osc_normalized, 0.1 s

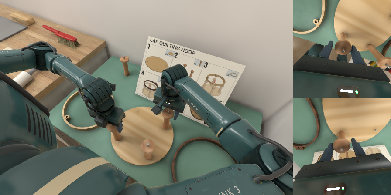R 439 -184 125, 0 0 -100, -10 100 0, 57. L 283 -26 127, 0 1 -100, 14 -99 -1, 57. Base. Camera 121 -280 658, 52 31 -80, 50 -86 -1

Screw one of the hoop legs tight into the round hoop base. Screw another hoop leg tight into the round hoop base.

[0.004, 0.001, -0.003, 0.003, -0.003, 0.354, -0.03, -0.001, 0.002, 0.003, 0.002, -0.009, 0.329, -0.03, 0.000, 0.000, 0.000]
